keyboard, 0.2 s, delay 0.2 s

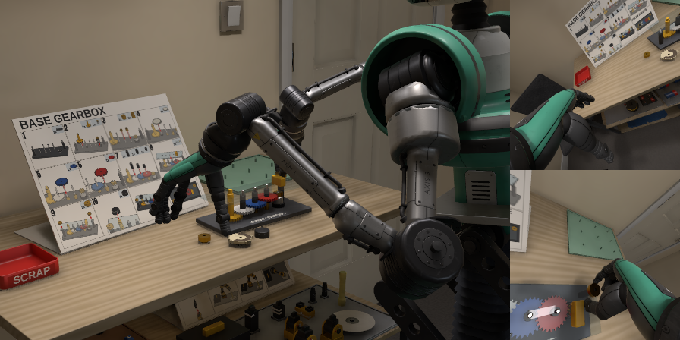R 61 495 1673, 0 100 0, -16 0 99, 19, tips 16 24 124, 15 73 126, 6 44 74, -10 40 66, -21 39 60. L -95 406 1099, 0 100 0, 80 0 -59, 96, tips 15 12 123, 21 -106 124, 4 -106 125, -13 -107 122, -28 -104 102. Base. Camera 580, 0 28 96, 100 0 0

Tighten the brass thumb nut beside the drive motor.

R> q21 z4
